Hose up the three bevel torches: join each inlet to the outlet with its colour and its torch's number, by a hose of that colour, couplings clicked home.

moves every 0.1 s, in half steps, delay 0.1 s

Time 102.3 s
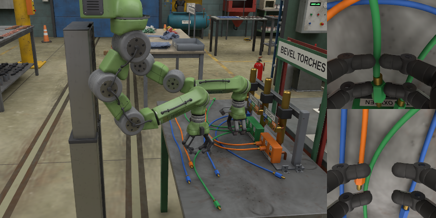C521 R537674568502600496597499522022t519481630i518519631m482519631r482481630e467623539 L592673619502600509483491598003t519504630i518486630m482483630r482510629e515609628

R475512494 L519510496
R490504500500506500500
hold
hold
hold
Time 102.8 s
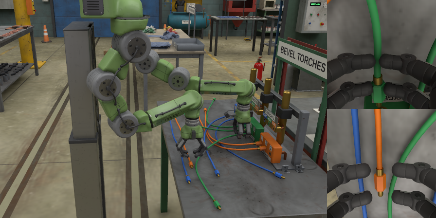C521 R532677567501600495600500509022t519481630i518519631m482519631r482481630e462624537 L597676617503600509491491599003t519504630i518486630m482483630r482510629e519607627

hold
L500498502
L499498504
hold
hold
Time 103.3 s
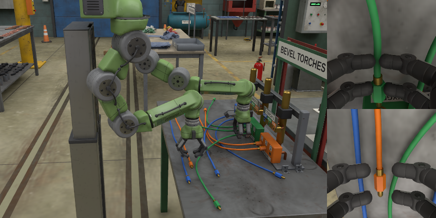C521 R532677567501600495600500509022t519481630i518519631m482519631r482481630e462624537 L597676618503600509491491599003t519504630i518486630m482483630r482510629e519607627

hold
R498514502e502494500 L503496505500504500500e508482502
R495530503500500502500 L507496508500508500500
R495538503 L510496508
R496536501 L507500506
